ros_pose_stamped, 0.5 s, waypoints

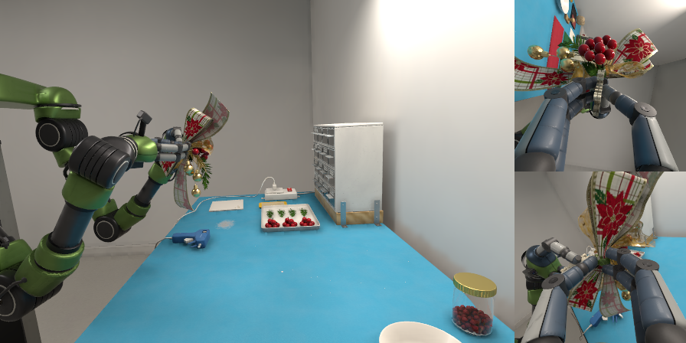R 597 -80 317, 60 80 -8, 74 -59 -31, 5, tips 0 -12 145, 12 14 148, -12 7 145. L 578 -29 316, 42 -90 -5, 10 -1 99, 1, tips 0 8 144, 12 -10 146, -12 -10 147. Camera 808 -790 364, -3 99 -17, 100 2 -6
right_pose: {position: {x: 0.5971, y: -0.0797, z: 0.3172}, orientation: {x: -0.701, y: -0.219, z: -0.551, w: 0.396}}
right_gripper: {position: 0.0052}
right_thumb: {thumb_x: 0.0000, thumb_y: -0.0119, thumb_z: 0.1451}
right_index: {index_x: 0.0115, index_y: 0.0142, index_z: 0.1478}
right_middle: {middle_x: -0.0115, middle_y: 0.0065, middle_z: 0.1446}
left_pose: {position: {x: 0.5778, y: -0.0290, z: 0.3158}, orientation: {x: 0.701, y: 0.188, z: 0.120, w: 0.678}}
left_gripper: {position: 0.0006}
left_thumb: {thumb_x: 0.0000, thumb_y: 0.0080, thumb_z: 0.1439}
left_index: {index_x: 0.0115, index_y: -0.0097, index_z: 0.1462}
left_middle: {middle_x: -0.0115, middle_y: -0.0098, middle_z: 0.1466}

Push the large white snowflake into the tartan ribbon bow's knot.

right_pose: {position: {x: 0.5974, y: -0.0797, z: 0.3170}, orientation: {x: -0.701, y: -0.219, z: -0.552, w: 0.395}}
right_gripper: {position: 0.0056}
right_thumb: {thumb_x: 0.0000, thumb_y: -0.0114, thumb_z: 0.1446}
right_index: {index_x: 0.0115, index_y: 0.0106, index_z: 0.1457}
right_middle: {middle_x: -0.0115, middle_y: 0.0103, middle_z: 0.1464}
left_pose: {position: {x: 0.5775, y: -0.0288, z: 0.3161}, orientation: {x: 0.700, y: 0.188, z: 0.120, w: 0.679}}
left_gripper: {position: 0.0000}
left_thumb: {thumb_x: 0.0000, thumb_y: -0.0219, thumb_z: 0.1240}
left_index: {index_x: 0.0115, index_y: 0.0160, index_z: 0.1324}
left_middle: {middle_x: -0.0115, middle_y: 0.0164, middle_z: 0.1321}
